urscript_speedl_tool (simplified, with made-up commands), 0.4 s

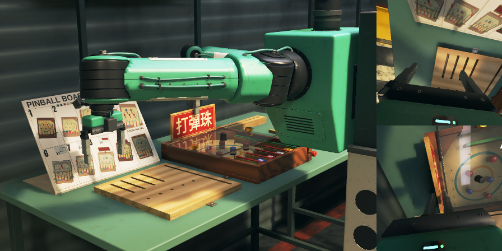R 11 391 1864, 1 100 0, 73 0 -68, 18. L -250 421 1415, 0 100 0, 68 0 74, 110. Base. Camera 519, -1 23 97, 100 2 0

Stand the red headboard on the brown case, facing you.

right: speedl(in_tool([0.005, 0.001, -0.044, 0.00, 0.00, 0.00]), a=5)
right: rq_move(213)
left: speedl(in_tool([0.000, 0.000, 0.000, 0.00, 0.00, 0.00]), a=5)
left: rq_move(0)
set_base([0.000, 0.000, 0.000])
